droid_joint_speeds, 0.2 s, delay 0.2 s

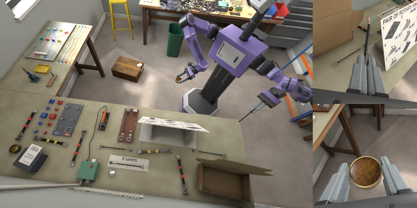R joints 121 23 48 128 19 104 103, 493 -149 111, 74 -35 -57, -43 -90 0, 52. L joints 128 95 86 126 58 83 4, 497 376 361, 82 -7 -57, -9 -100 -1, 5. Torso joints 745. Base. Camera 1164 272 1057, -34 -33 -88, -76 64 6

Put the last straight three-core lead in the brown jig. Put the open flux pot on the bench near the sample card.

[-0.01, -0.02, 0.01, -0.02, 0.01, 0.00, -0.01, 0.55, -0.01, 0.01, -0.01, -0.01, 0.01, -0.02, -0.01, 1.00, 0.000, -0.103, 0.005, -0.50]
